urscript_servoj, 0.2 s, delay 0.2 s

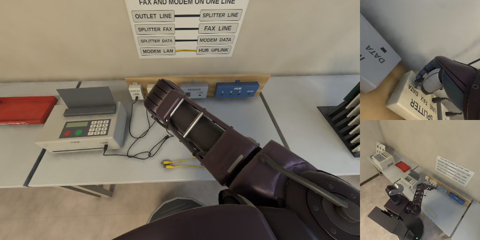R joints 82 -21 144 60 -28 -18 71, 673 -151 62, 98 -7 -20, -20 5 -98, 1, tips 11 30 104, 14 49 106, 5 37 56, -8 34 51, -18 33 45. Torso joints 686. Base. Head -19 55. Camera 119 -23 656, 54 -18 -82, -32 -95 0
servoj([1.4267, -0.3610, 2.5140, 1.0512, -0.4833, -0.3061, 1.2452])
rq_move(252)
set_thumb([0.011, 0.030, 0.104])
set_index([0.014, 0.049, 0.106])
set_middle([0.005, 0.037, 0.056])
set_ring([-0.008, 0.034, 0.051])
set_little([-0.018, 0.033, 0.045])
set_torso([0.686])
set_base([0.000, 0.000, 0.0000])
set_head([-0.3268, 0.9637])

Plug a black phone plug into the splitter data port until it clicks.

servoj([1.4267, -0.3563, 2.5184, 1.0453, -0.4905, -0.2997, 1.2471])
rq_move(206)
set_thumb([0.014, 0.019, 0.105])
set_index([0.013, 0.057, 0.105])
set_middle([0.005, 0.037, 0.065])
set_ring([-0.008, 0.034, 0.056])
set_little([-0.018, 0.033, 0.049])
set_base([0.000, 0.000, -0.0003])
